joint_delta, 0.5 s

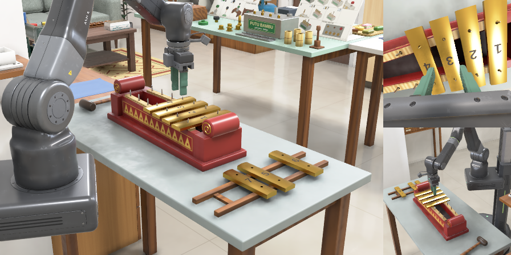R joints -51 41 82 0 57 35, 439 366 954, 0 0 -100, 28 -96 0, 46. Torso joints 476. Base. Camera 187 -1141 1441, 18 91 -37, 98 -19 -1

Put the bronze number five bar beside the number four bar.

R627481534500490624500 B500500500
